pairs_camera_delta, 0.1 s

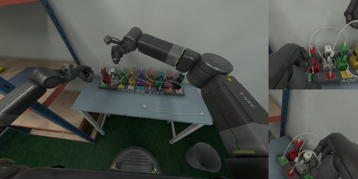R -126 -169 560, -34 62 71, -42 -77 48, 0, tips 17 42 107, 19 51 108, 6 45 62, -10 43 56, -22 42 51. L -257 -78 564, 53 34 78, 14 87 -48, 7, tips 18 -31 107, 18 -63 108, 7 -44 74, -10 -40 66, -21 -39 60. Base. Camera 579, 0 -65 -76

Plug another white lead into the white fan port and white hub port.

R: position x=+0 y=+2 z=-2 rotation rx=+0.0 ry=-0.9 rz=-1.5 thumb thumb_x=+4 thumb_y=+19 thumb_z=-14 index index_x=+4 index_y=-17 index_z=-14 middle middle_x=+0 middle_y=-1 middle_z=+1 ring ring_x=+0 ring_y=+0 ring_z=+0 little little_x=+0 little_y=+0 little_z=+0 | L: position x=+2 y=+0 z=+2 rotation rx=-0.5 ry=+1.2 rz=+1.3 grip=+1 thumb thumb_x=+0 thumb_y=+0 thumb_z=+0 index index_x=+0 index_y=+0 index_z=+0 middle middle_x=+0 middle_y=+0 middle_z=-1 ring ring_x=+0 ring_y=+0 ring_z=+0 little little_x=+0 little_y=+0 little_z=+0 | base forward=+0 left=+0 turn_left=+0.0
